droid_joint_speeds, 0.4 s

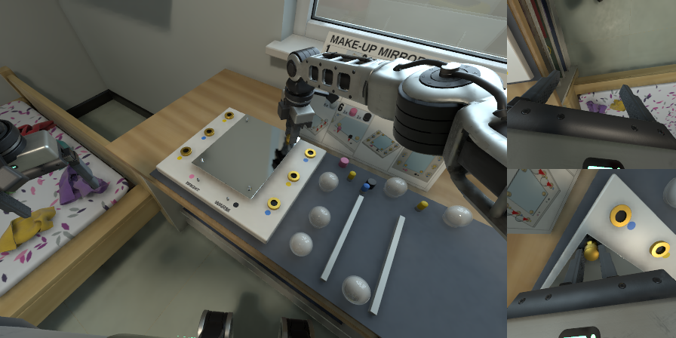R joints 82 -2 -109 30 103 -74 103, 592 -66 66, 0 0 -100, -95 -31 0, 25. L joints 112 95 -118 126 -95 86 70, 300 385 156, 0 0 -100, -61 79 0, 104. Torso joints 403. Base. Head 5 52. Camera 115 6 509, 61 5 -79, 8 -100 0

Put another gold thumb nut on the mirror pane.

[0.02, 0.02, 0.00, 0.04, 0.00, -0.01, 0.02, 0.68, 0.00, 0.00, 0.00, 0.00, 0.00, 0.00, 0.00, 0.05, 0.000, 0.000, 0.000, 0.000, 0.00, 0.00]
